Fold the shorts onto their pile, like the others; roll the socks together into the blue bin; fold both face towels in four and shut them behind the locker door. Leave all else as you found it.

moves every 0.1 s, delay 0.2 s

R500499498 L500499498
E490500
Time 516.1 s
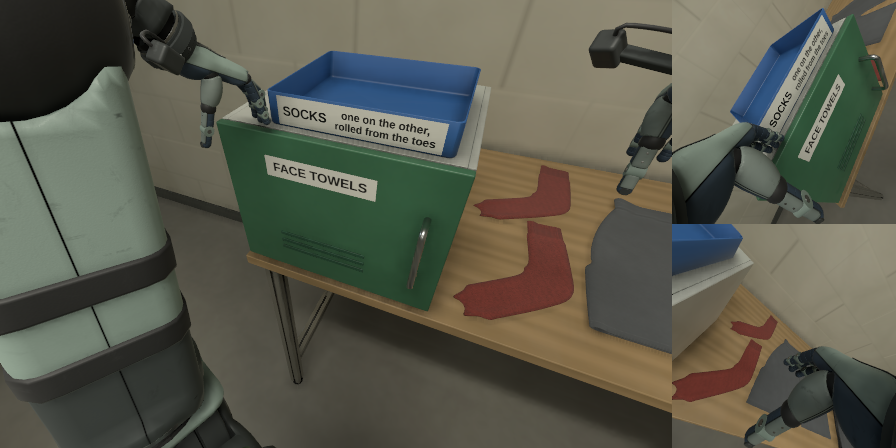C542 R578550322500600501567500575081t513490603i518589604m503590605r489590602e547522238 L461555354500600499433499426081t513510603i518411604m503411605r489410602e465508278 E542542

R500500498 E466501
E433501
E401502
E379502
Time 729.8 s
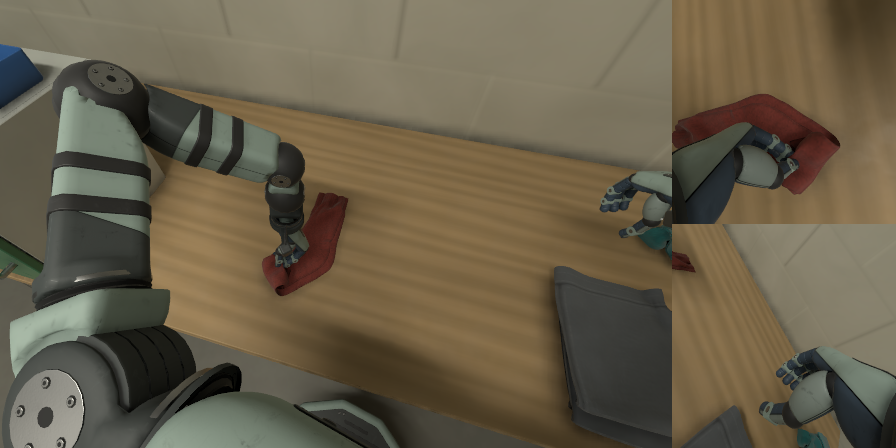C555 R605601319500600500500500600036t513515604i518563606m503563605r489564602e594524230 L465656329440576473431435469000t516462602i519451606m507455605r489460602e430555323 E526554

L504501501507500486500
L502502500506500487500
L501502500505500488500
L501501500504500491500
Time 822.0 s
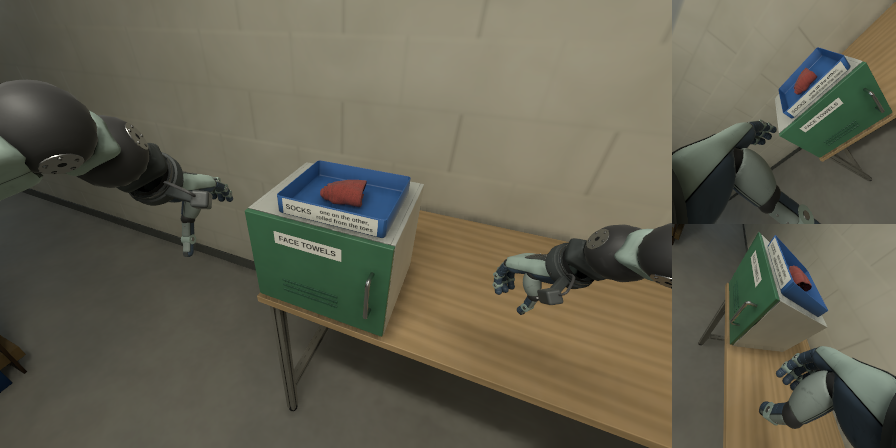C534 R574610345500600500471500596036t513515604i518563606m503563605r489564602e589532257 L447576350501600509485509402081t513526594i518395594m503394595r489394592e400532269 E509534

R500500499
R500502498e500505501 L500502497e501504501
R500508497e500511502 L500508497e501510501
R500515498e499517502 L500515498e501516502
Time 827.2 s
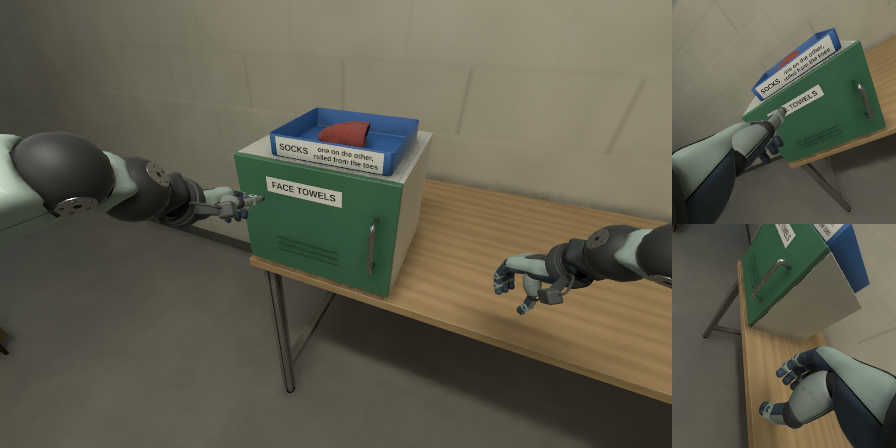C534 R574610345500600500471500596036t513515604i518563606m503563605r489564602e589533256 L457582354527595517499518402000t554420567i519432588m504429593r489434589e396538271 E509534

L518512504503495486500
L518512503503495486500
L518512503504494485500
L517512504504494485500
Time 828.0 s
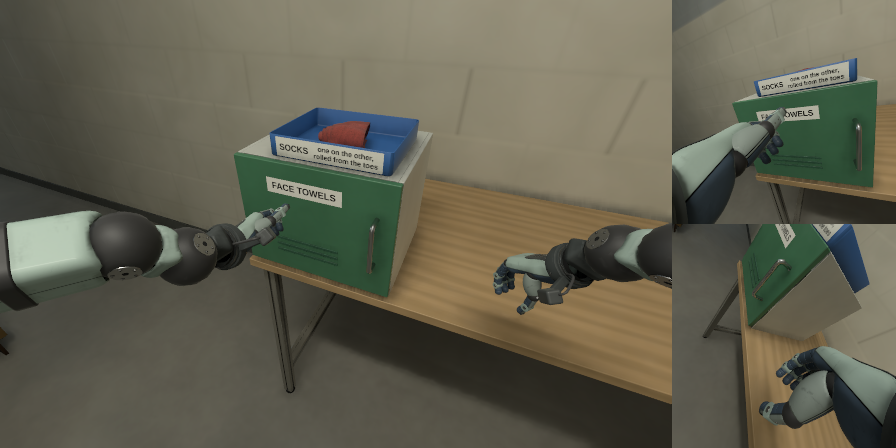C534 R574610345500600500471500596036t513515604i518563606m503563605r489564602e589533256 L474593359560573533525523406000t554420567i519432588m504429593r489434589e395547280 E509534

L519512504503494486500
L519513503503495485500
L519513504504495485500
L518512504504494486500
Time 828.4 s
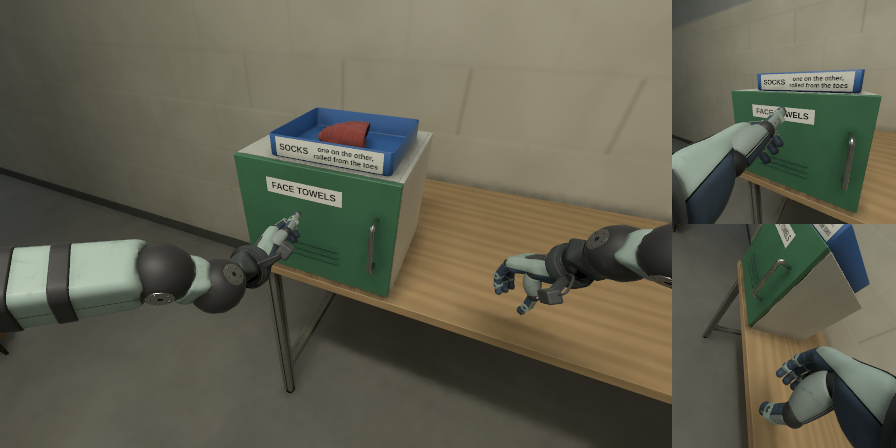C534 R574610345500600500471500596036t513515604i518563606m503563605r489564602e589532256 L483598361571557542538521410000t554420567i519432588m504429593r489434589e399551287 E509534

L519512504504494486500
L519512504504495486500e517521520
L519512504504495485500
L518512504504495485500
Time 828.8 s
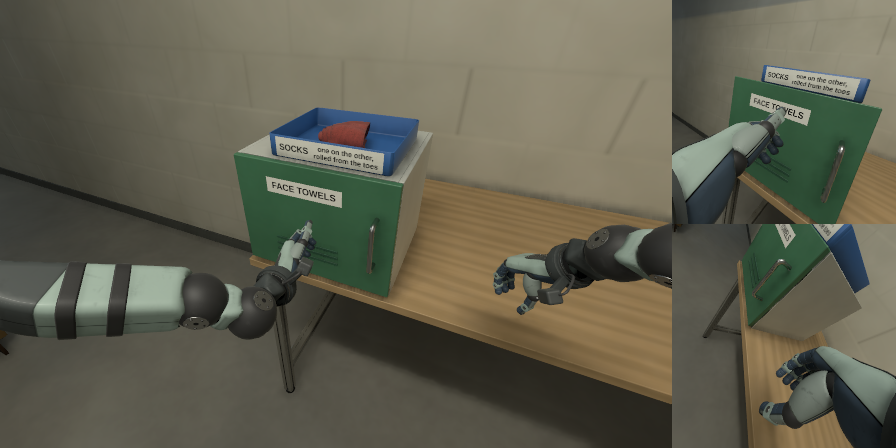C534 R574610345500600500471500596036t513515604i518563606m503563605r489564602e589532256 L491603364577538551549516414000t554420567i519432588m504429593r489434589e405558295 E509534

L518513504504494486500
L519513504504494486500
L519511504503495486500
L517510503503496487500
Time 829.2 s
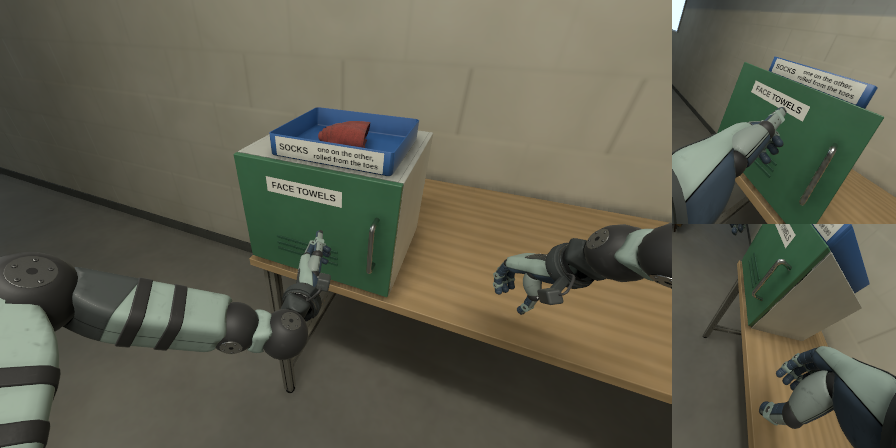C534 R574610345500600500471500596036t513515604i518563606m503563605r489564602e589532256 L499608366578519560559509420000t554420567i519432588m504429593r489434589e416565303 E509534

L513508502503496489500
L510506502503497492500
L506503501501498495500
hold
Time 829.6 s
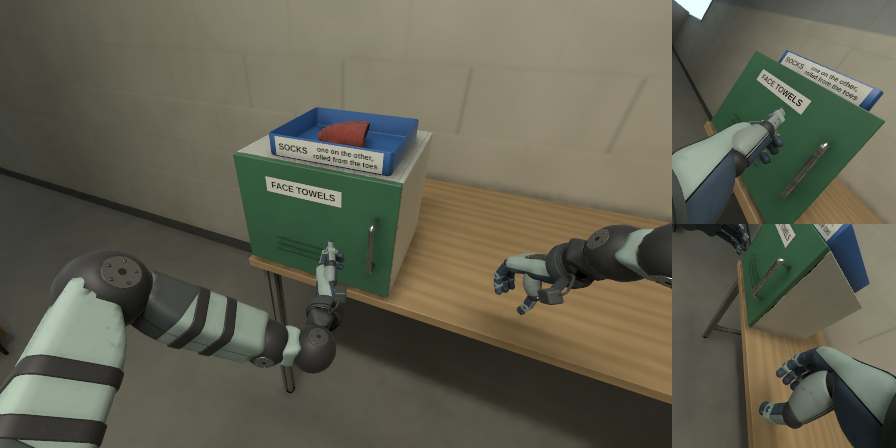C534 R574610345500600500471500596036t513515604i518563606m503563605r489564602e589532256 L506612368576502565565501424000t554420567i519432588m504429593r489434589e431569308 E509534

hold
hold
R499499499
hold
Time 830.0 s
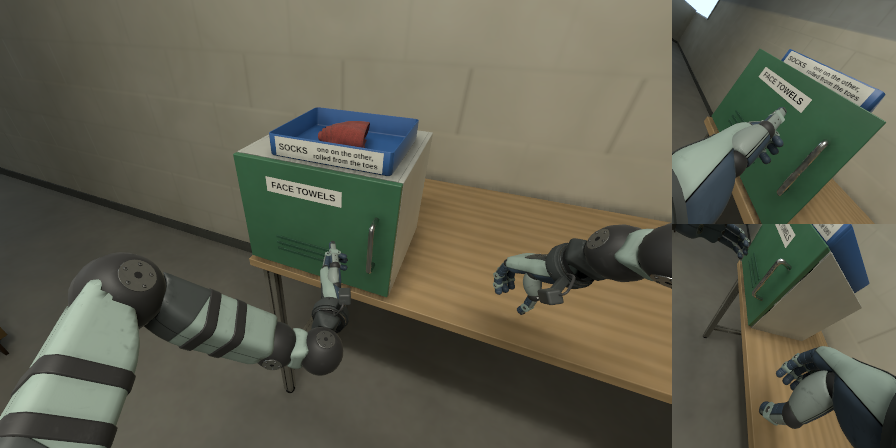C534 R574610345500600500471500596036t513515604i518563606m503563605r489564602e589532256 L507613368575500566566500425000t554420567i519432588m504429593r489434589e435570309 E509534

L499500499
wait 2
L499499499
L501497502
L504495505
L507493508501499500500
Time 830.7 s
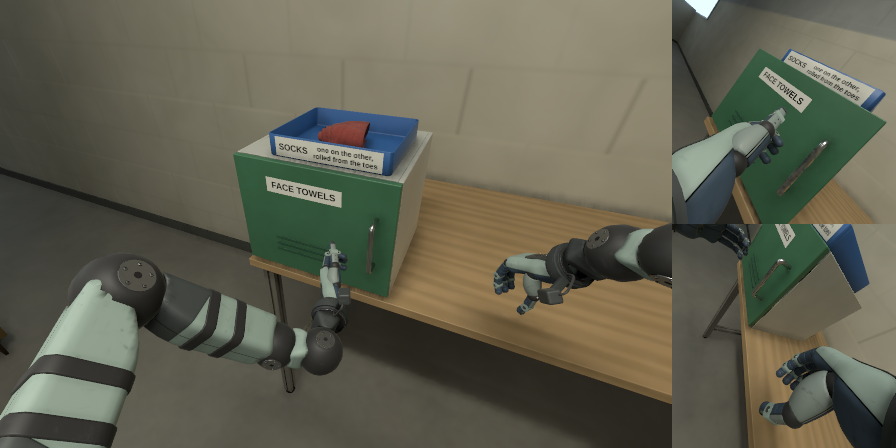C534 R574610345500600500471500596036t513515604i518563606m503563605r489564602e589532256 L507612369575500566566500425000t554420567i519432588m504429593r489434589e435570309 E509534

L510491510
L512490512500499500500
L511491513500498500500
L509493513500498500500
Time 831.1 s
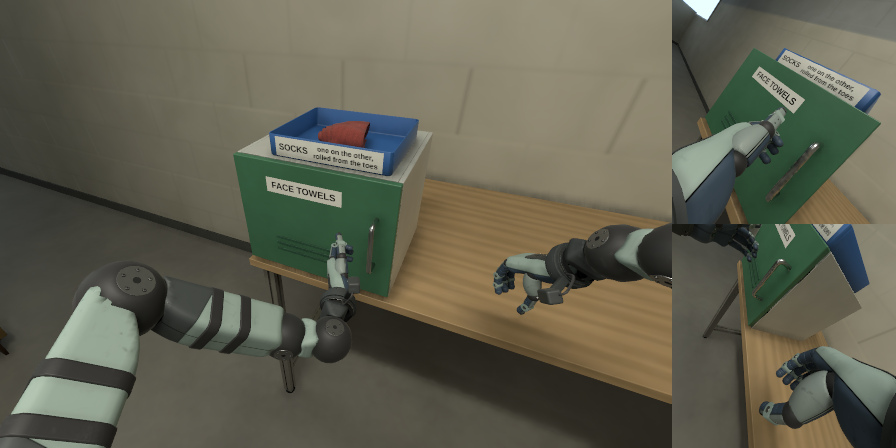C534 R574610345500600500471500596036t513515604i518563606m503563605r489564602e589532256 L511609373575500567567500425000t554420567i519432588m504429593r489434589e434574310 E509534

L509496512
L508498512
L508499512
L507499512
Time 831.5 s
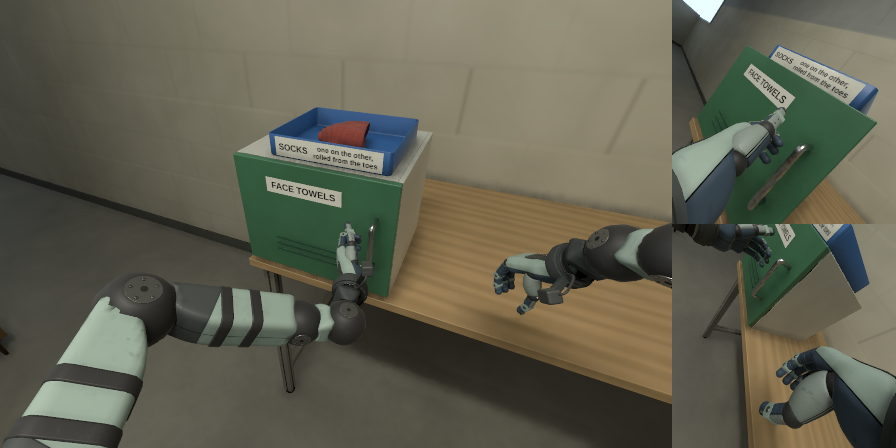C534 R574610345500600500471500596036t513515604i518563606m503563605r489564602e589532256 L515607379573500568568500427000t554420567i519432588m504429593r489434589e435579310 E509534

L507498510
L505499506
L504499502
L504499499
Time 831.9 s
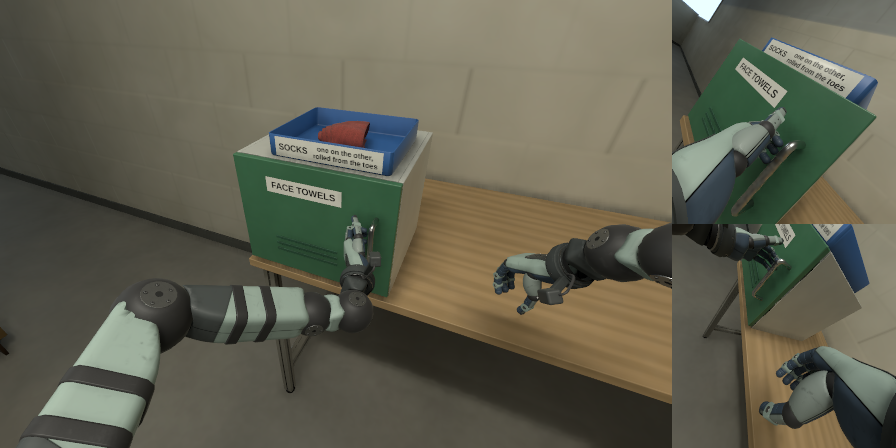C534 R574610345500600500471500596036t513515604i518563606m503563605r489564602e589532256 L519607384573500568568500427000t554420567i519432588m504429593r489434589e439582311 E509534

L506499496
L507499495
L509499495
L510499494
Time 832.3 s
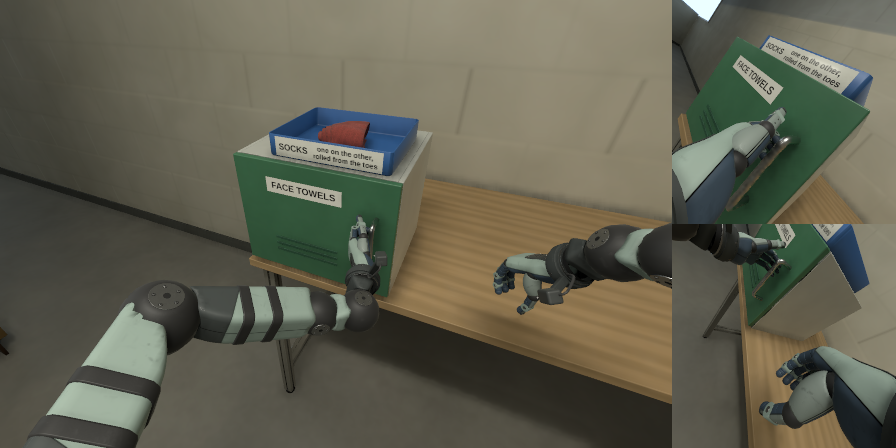C534 R574610345500600500471500596036t513515604i518563606m503563605r489564602e589532256 L521607384573500568568500427000t554420567i519432588m504429593r489434589e441583311 E509534

L509499494
L506499495
L505500495
hold
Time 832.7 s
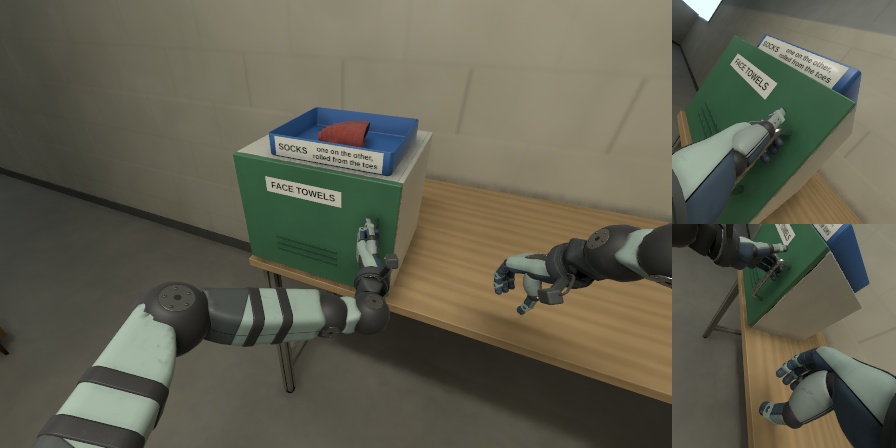C534 R574610345500600500471500596036t513515604i518563606m503563605r489564602e589532256 L525607383573500568568500427000t554420567i519432588m504429593r489433589e444584311 E509534

L503499496r500502500
L503499496i500502500r500503500
Li500503500
R500499498
L502499495r501503500
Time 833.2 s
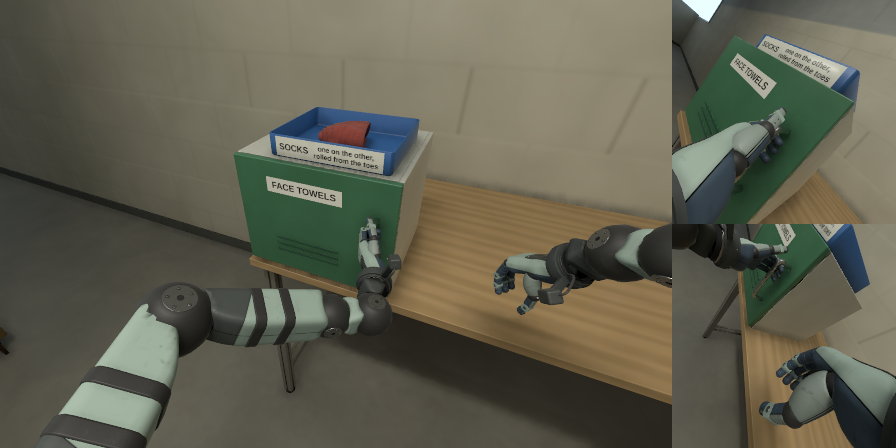C535 R574610344500600500471500596036t513515604i518563606m503563605r489564602e589532255 L526607382573500568568500427000t554420567i519431588m504429593r489433589e446584311 E509534

L501499494r501504500
L500499493i500503500
L499499492500501500500r500504499
L498499490i500503499
L497499489500501499500i500503499
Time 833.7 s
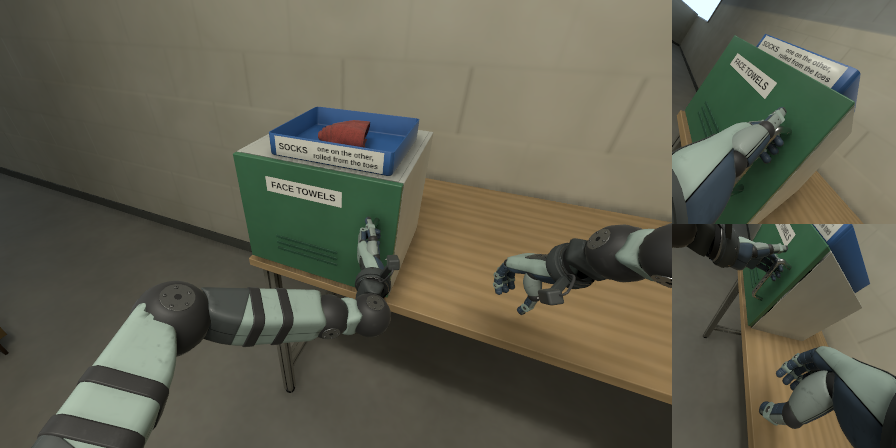C535 R574610344500600500471500596036t513515604i518563606m503563605r489564602e589532255 L525607381574500568568500426000t554420567i519432589m504429593r489433589e445583310 E509534

L496499488
L495499488499500500500i500503499
L496499490499501500500r500503499
L497500492500501500500
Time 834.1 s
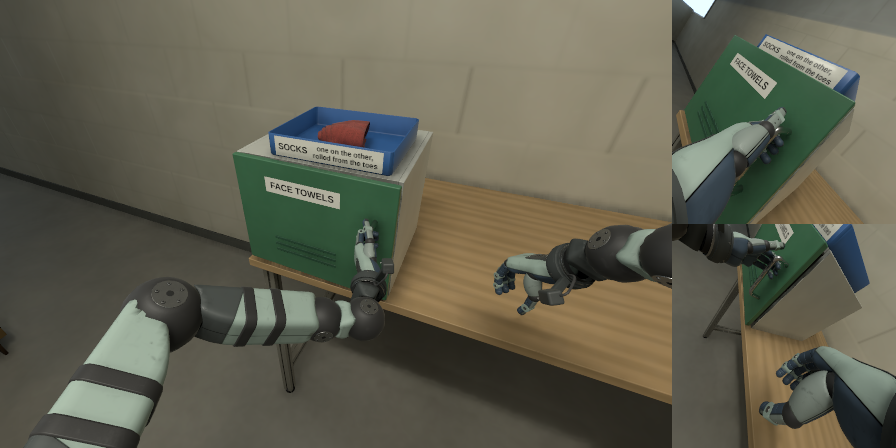C535 R574610344500600500471500596036t513515604i518563606m503563605r489564602e589532255 L524607379575499566566500425000t554420567i520433588m504429593r489435589e443581310 E509534

L496500494500501500500r500501500
L496500495i500499500r500499500
L495499494500501500500i500498501r500498501
L495499493
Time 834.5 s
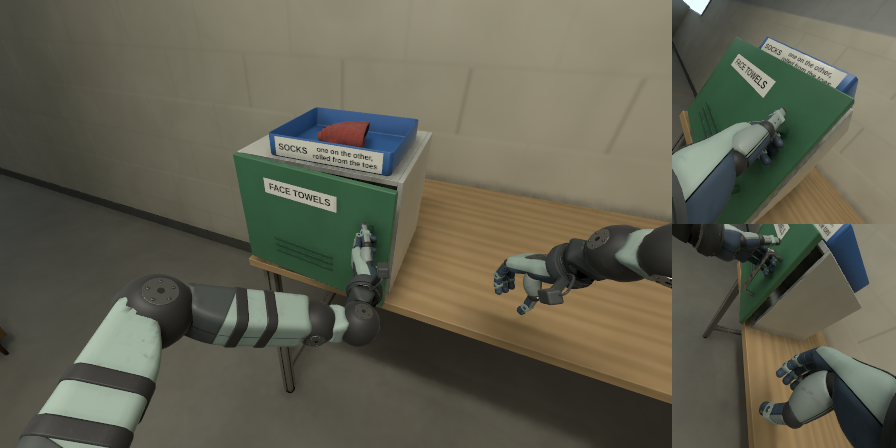C534 R574610345500600500471500596036t513515604i518563606m503563605r489564602e589532256 L522607377576500565565500424000t554420567i520435587m504429593r489437588e440580311 E509534

L495499494500501500500r500498501
L495499494500502500500r500499500
L495499495
L496500495500501500500
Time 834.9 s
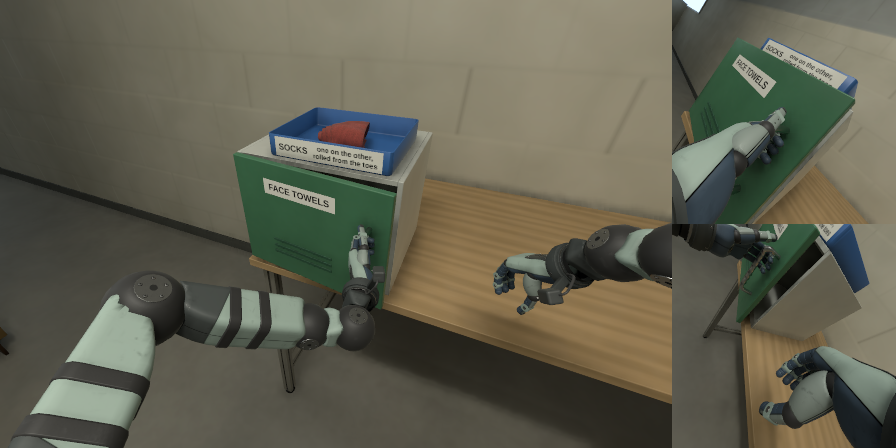C534 R574610345500600500471500596036t513515604i518563606m503563605r489564602e589532256 L521607374577500563563500423000t554420567i520433588m504429593r489435589e438579311 E509534

L497499495
L498499496500501500500
hold
hold
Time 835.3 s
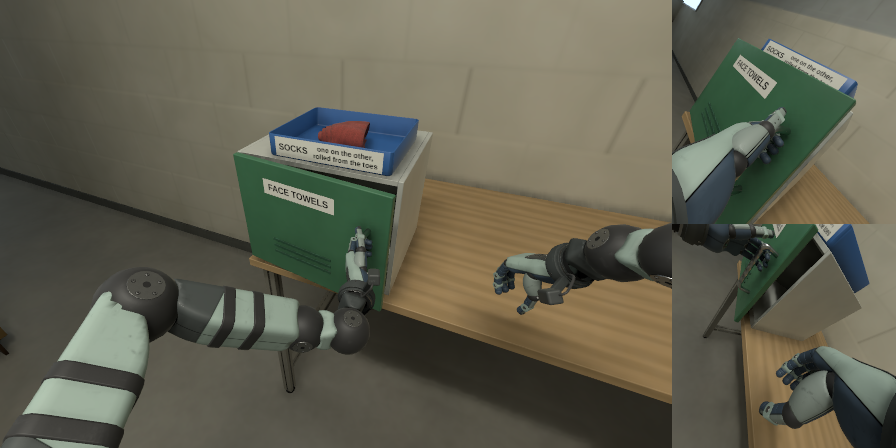C534 R574610345500600500471500596036t513515604i518563606m503563605r489564602e589532256 L520607373578500562562500422000t554420567i520433588m504429593r489434589e437577310 E509534

hold
L497499496501501499500
L494499493501502499500
L491499489500503500500
L489499486500504500500
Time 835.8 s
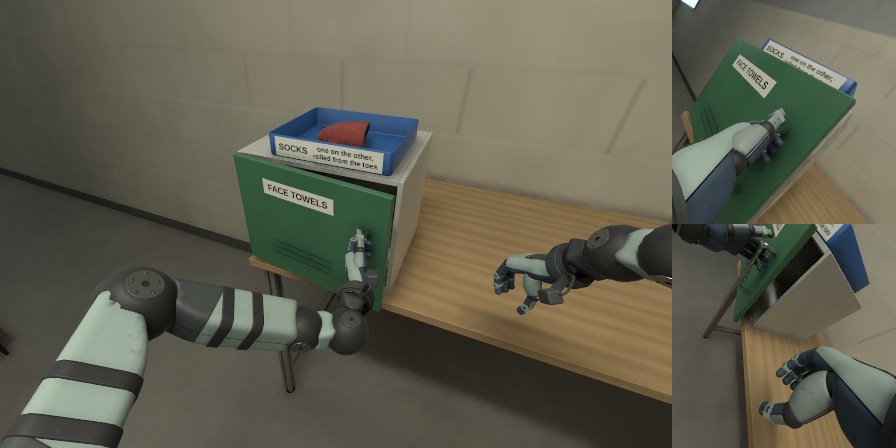C534 R574610345500600500471500596036t513515604i518563606m503563605r489564602e589532256 L519607372579500561561500421000t554420567i520433588m504429593r489434589e436576310 E509534

L487499484500505500500
L486500483500505500500
L485500483500505500500
L484500483500505500500
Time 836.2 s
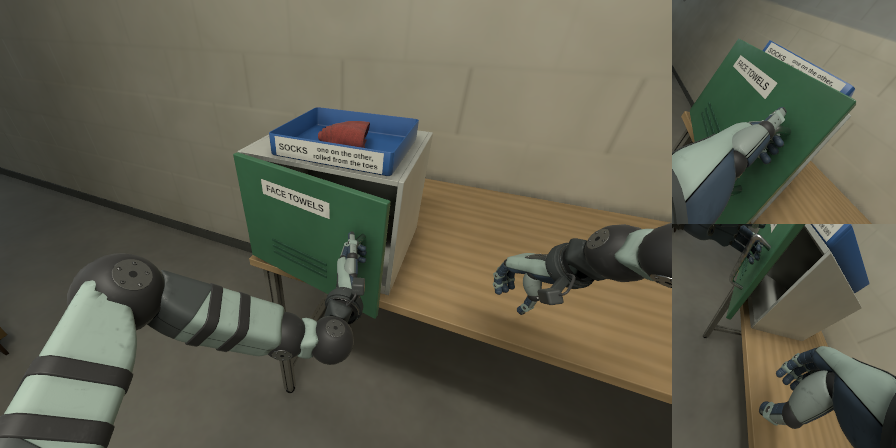C534 R574610345500600500471500596036t513515604i518563606m503563605r489564602e589532256 L515607367583500556556500417000t554420567i520433588m504429593r489434589e434570309 E509534

L484499483500505500500e502483496
L483499484500505500500e504487496
L483500484500506500500e506491497
L483500485501506500500e505496499
